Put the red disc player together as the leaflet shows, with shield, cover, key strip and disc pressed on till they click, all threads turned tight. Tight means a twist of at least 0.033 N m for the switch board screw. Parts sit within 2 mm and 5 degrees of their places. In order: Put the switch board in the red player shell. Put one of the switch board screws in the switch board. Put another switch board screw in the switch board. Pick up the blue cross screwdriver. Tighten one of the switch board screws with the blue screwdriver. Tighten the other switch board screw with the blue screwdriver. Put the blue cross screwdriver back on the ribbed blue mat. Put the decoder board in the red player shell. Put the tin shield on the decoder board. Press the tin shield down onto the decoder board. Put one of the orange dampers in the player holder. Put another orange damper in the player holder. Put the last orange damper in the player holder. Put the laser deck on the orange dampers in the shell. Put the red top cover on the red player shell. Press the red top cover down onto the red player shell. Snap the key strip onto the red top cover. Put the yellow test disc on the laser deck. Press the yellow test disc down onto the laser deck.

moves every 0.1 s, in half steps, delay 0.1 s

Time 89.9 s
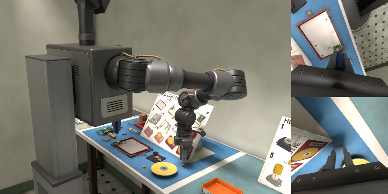C514 R543646526500600500515500401024e580546488 L459628577500600501400500495019e459533631

hold
L500500500500500500500
hold
L500498500500496500500
L500494500500492500500
L500488500
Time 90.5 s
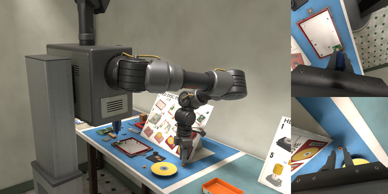C514 R543646526500600500515500401024e580546488 L459628577500600501400500492019e459532631

L500484500500494500500
L503486502500460500500
L506492506498416499500
L509498508498384499500e493486505
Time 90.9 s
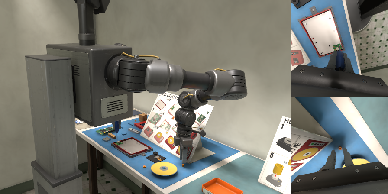C514 R543646526500600500515500401024e580546488 L460626577500600501403500474019e459529631

L509500508498374499500e498484499
L509500508500374500500e502484497
L510500506500372500500e502486497
L510500506500372500500e501484498
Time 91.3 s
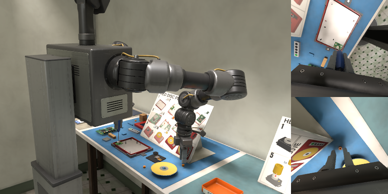C514 R543646526500600500515500401024e580546488 L462626578500600500455500411019e458526631

L509500508500372500500
L508500509500374500500
L509500508500374500500
L509500508500372500500
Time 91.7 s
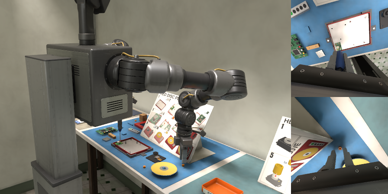C514 R543646526500600500515500401024e580546488 L464626580500600500538500408019e458525632

L509500508500372500500e497490501
L506500506500372500500e502484497
L503498502500372500500
L500498500500372500500
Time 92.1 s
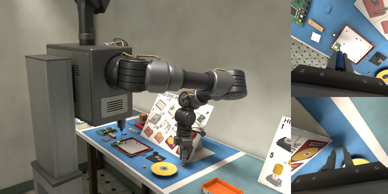C514 R543646526500600500515500401024e580546488 L465626581500600500595500470019e458522632

L498500499500376500500
L497500501500412500500
hold
L500498500500490500500
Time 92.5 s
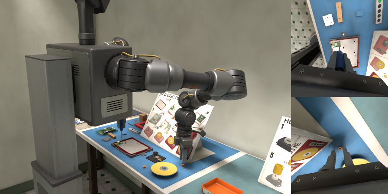C514 R543646526500600500515500401024e580546488 L465626581500600500592500539019e458522632

hold
hold
L500500500
hold
L500502500
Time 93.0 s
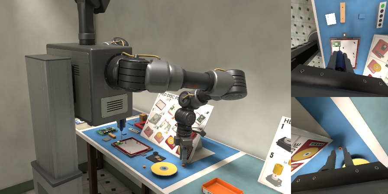C514 R543646526500600500515500401024e580546488 L465626581500600500592500540019e458522632

L498504499
L497508501
L497508501
L500508500
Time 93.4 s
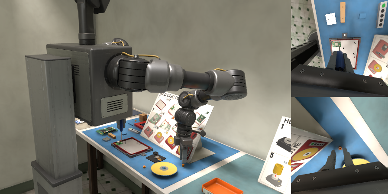C514 R543646526500600500515500401024e580546488 L465627581500600500592500540019e457524632

L500508500
hold
L500500500
hold
hold
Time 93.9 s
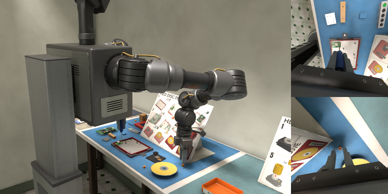C514 R543646526500600500515500401024e580546488 L465628581500600500592500540019e458524632

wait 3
L498500499500506500500
L498502499500544500500
L500502500500588500500
L500502500500616500500
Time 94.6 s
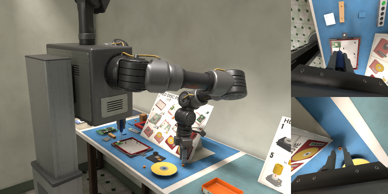C514 R543646526500600500515500401024e580546488 L465628581500600500597500523019e457525632

L500502500500622500500e500506500
L500502500500622500500
L500502500500622500500
L500502500500622500500e500504500
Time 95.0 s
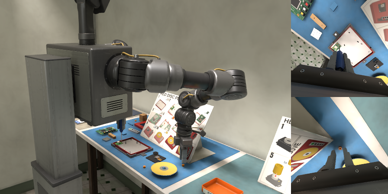C514 R543646526500600500515500401024e580546488 L465628581500600500584500445019e457526632

L500502500500622500500
L500502500500622500500
L500502500500624500500
L498502499500622500500e495510504
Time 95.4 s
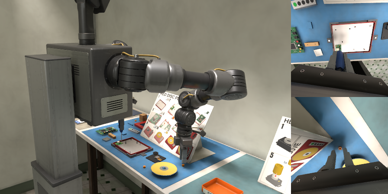C514 R543646526500600500515500401024e580546488 L465628581500600500527500404019e457527632

L498502499500622500500
L498502499500624500500e495506504
L500502500499622502500
L500502500499622502500e495504504
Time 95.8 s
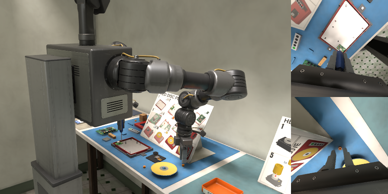C514 R543646526500600500515500401024e580546488 L465628581501600501439501421019e456528633

L498502499499622502500
L498502499500624500500e500504500
L498502499500622500500
L498502499499622502500
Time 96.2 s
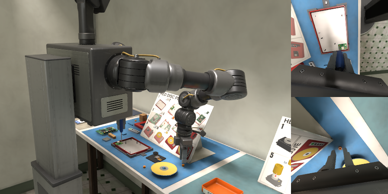C514 R543646526500600500515500401024e580546488 L465628581501600500400501491019e456529633

L500502500499622502500e495508504
L500502500499622502500
L498502499500614500500
L498496499500574500500e500498500
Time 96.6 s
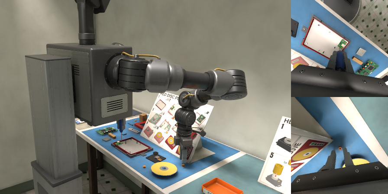C514 R543646526500600500515500401024e580546488 L465628581500600500426500567019e455530634

L498490499
L500490500499498502500
L500494500500476500500
L500498500500438500500
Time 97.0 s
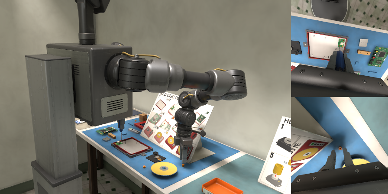C514 R543646526500600500515500401024e580546488 L465627581500600500441500580019e455529634

L500498500500402500500e505490496
L500500500500380500500
L501500498500374500500
L501500498500374500500
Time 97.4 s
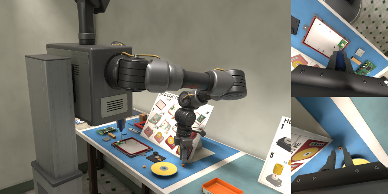C514 R543646526500600500515500401024e580546488 L465626581500600500404500527019e456528633

L500498500500374500500e505490496
L500500500501374498500
L500500500501374498500
L499500497498374499500e502496497
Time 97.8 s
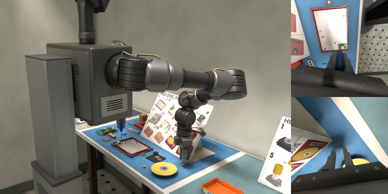C514 R543646526500600500515500401024e579546488 L465626581500600500416500445019e457527633

L500498500498374499500
L499500502500374500500
L499500502500376500500e506492494
L500500500500376500500
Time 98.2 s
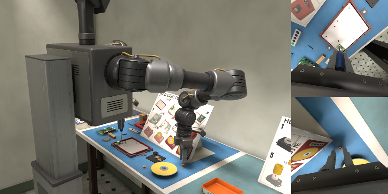C514 R543646526500600500515500401024e580546488 L465626581500600500486500401019e457525633

L501498498500374500500
L500498500500374500500
L499500502500372500500e506490494
L499500502500374500500
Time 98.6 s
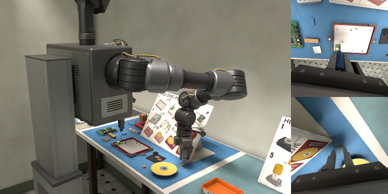C514 R543646526500600500515500401024e580546488 L465626581500600500565500424019e458524632

L500500500500374500500
L501500498500374500500
L500500500500374500500
L499500502500374500500e500494500
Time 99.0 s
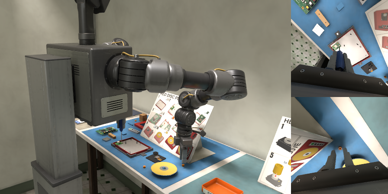C514 R543646526500600500515500401024e580546488 L465626581500600500600500499019e458523631

L497502501500380500500
L498506499500422500500
L498510499500466500500
L500508500
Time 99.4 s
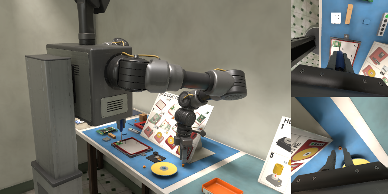C514 R543646526500600500515500401024e580546488 L465627581500600500579500561019e458524631

hold
hold
hold
L500502500500548500500e500500500
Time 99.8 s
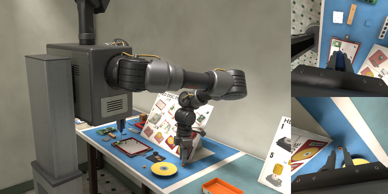C514 R543646526500600500515500401024e580546488 L465628581500600500579500562019e458524631

L500502500500596500500
L500502500500626500500e500504500
L500502500500630500500
L500502500500630500500
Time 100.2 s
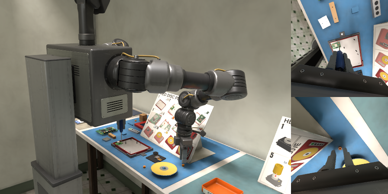C514 R543646526500600500515500401024e580546488 L465628581500600500600500494019e458524632

L500502500500630500500e500506500
L500502500500628500500
L501502498500630500500
L501504498500628500500
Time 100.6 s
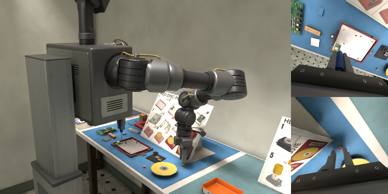C514 R543646526500600500515500401024e580546488 L465628581500600500559500419019e458525632

L501504498500628500500e500510500
L500502500500628500500
L500502500498628499500
L500504500497630501500e492508507
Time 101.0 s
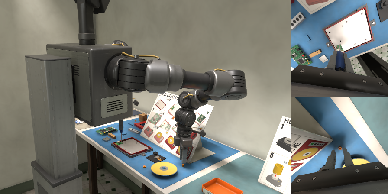C514 R543646526500600500515500401024e580546488 L465628581500600501477501403019e457527632

L500504500499630502500
L499502497500628500500
L498502499500628500500
L498504499499628502500e494504506
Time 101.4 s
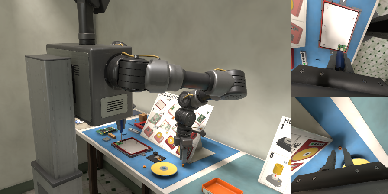C514 R543646526500600500515500401024e580546488 L465628581500600501411500455019e457528633

L500504500497628501500
L498502499499628502500
L498502499500628500500
L498504499500630500500e500506500
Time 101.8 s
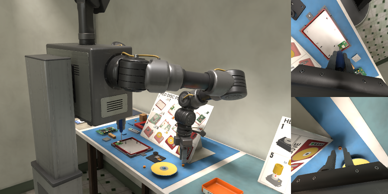C514 R543646526500600500515500401024e580546488 L465628581500600500408500539019e456529633

L500502500499622502500
L500496500499582502500
L498492499
L498490499500496500500
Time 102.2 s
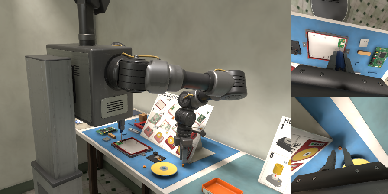C514 R543646526500600500515500401024e580546488 L465627581500600500444500583019e456529634

L500494500500474500500
L500496500500438500500
L500500500500402500500e504494498
L500500500500380500500
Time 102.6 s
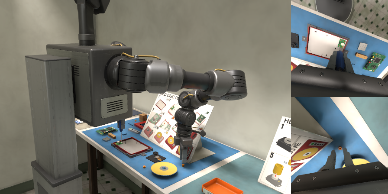C514 R543646526500600500515500401024e580546488 L465626581500600500424500565019e456528634

L500500500500374500500
L501500498500374500500e501496498
L501498498501376498500
L501500498501374498500e508490493
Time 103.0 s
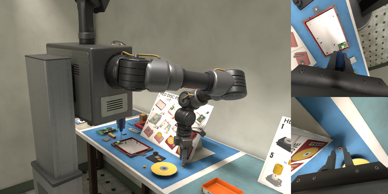C514 R543646526500600500515500401024e580547488 L465627581500600500403500476019e456527633

L500498500500374500500
L500500500500374500500
L498500499500374500500e500496500
L500500500500374500500
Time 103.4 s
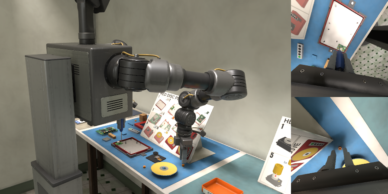C514 R543646526500600500515500401024e580546488 L465627581500600500454500411019e457525632

L502500501500372500500e505488496
L502498501500372500500
L500500500501374498500
L498502499500374500500e505496496
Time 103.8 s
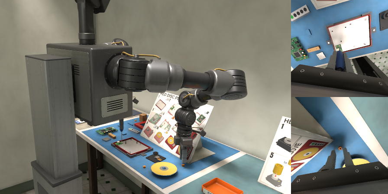C514 R543646526499600500515500401024e580546488 L465627581500600500537500407019e458524632

L497500501500374500500
L500498500500374500500
L500500500500374500500e501494498
L500500500500374500500
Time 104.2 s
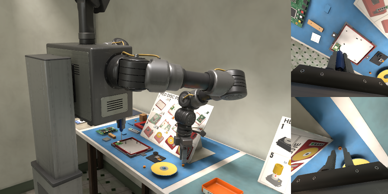C514 R543646526500600500515500401024e580546488 L465627581500600500594500467019e458523631

L499500502500374500500
L500500500500374500500e505492496
L498502499500382500500
L498506499500420500500
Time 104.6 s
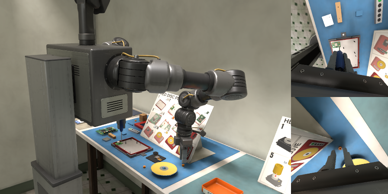C514 R543646526500600500515500401024e580546488 L465627581500600500587500548019e459522630

L498510499
L500508500
L499504502500500500500
hold
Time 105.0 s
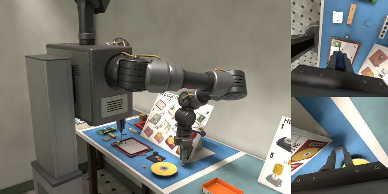C514 R543646526500600500515500401024e580546488 L465628581500600500579500561019e459523631

hold
L500502500500548500500
L500502500500596500500e500504500
L500502500500626500500
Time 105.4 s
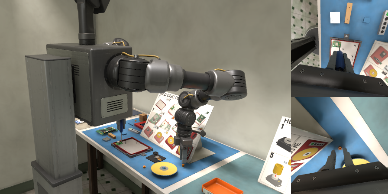C514 R543646526500600500515500401024e580546488 L465628581500600500593500536019e459523631

L500504500500630500500
L500502500500630500500e501504498
L501502498500630500500
L501502498500630500500
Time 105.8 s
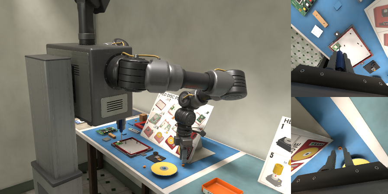C514 R543646526500600500515500401024e580546488 L465628581500600500588500452019e458524631

L501502498500630500500
L500502500500630500500
L500502500500630500500e495508504
L500502500500630500500
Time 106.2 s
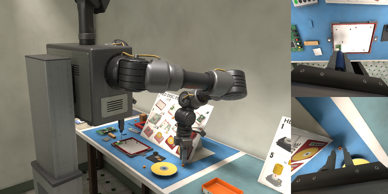C514 R543646526500600500515500401024e580546488 L465628581500600500531500405019e458525632

L500502500500632500500e500502500
L500502500500630500500
L500502500499628502500
L500502500499628502500
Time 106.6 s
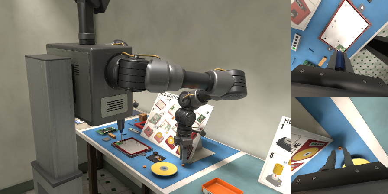C514 R543646526500600500515500401024e580546488 L465628581500600500437500422019e458526632

L498502499499628502500e495510504
L498502499498630499500
L498502499500628500500e495506504
L498502499499628502500
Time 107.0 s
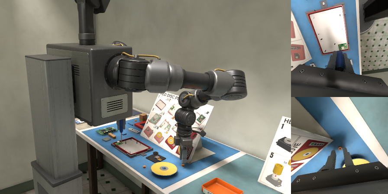C514 R543646526500600500515500401024e580546488 L465628581500600500400500497019e457528633

L498502499499630502500e500504500
L498504499499630502500
L498502499499620502500
L498496499499580502500
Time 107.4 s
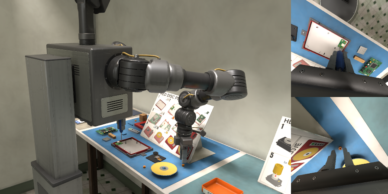C514 R543646526500600500515500401024e580546488 L465628581500600500432500574019e456529633

L498492499
L498490499499498502500
L500492500500474500500e501486498
L500496500501438498500e505488496
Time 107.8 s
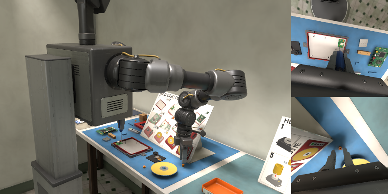C514 R543646526500600500515500401024e580546488 L465627581499600500439500579019e456527633

L500500500501402498500
L500500500500380500500
L500500500500374500500e500496500
L500500500500374500500
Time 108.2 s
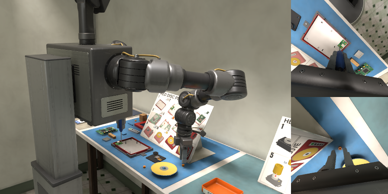C514 R543646526500600500515500401024e580546488 L465627581500600500402500518019e457526633

L501500498500374500500e504492498
L503498499500374500500
L500500500501374498500e507488495
L498500499501372498500
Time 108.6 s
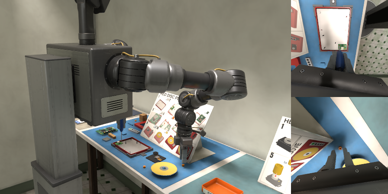C514 R543646526499600500515500401024e580546488 L465627581500600500422500438019e457525632

L500498500500374500500
L500500500500374500500e500496500
L502500501500374500500
L500500500500374500500e506488494
